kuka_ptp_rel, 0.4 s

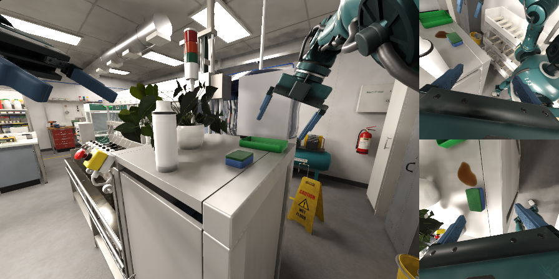R joints 158 -18 135 70 51 94 9, 491 -248 141, 33 24 -91, -55 -73 -39, 110. L joints 117 50 -56 87 -37 92 -24, 351 151 206, -1 -83 -56, -100 4 -5, 110. Torso joints 495. Camera 122 -10 180, 97 -10 -20, -10 -99 0

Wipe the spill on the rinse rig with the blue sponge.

R: PTP_REL {A1 -1.63, A2 -1.04, A3 1.36, A4 3.20, A5 8.86, A6 -4.80, A7 -35.79}
L: PTP_REL {A1 -0.13, A2 0.10, A3 -0.01, A4 0.16, A5 0.00, A6 -0.09, A7 -0.06}
SET_torso({t1 0.9})
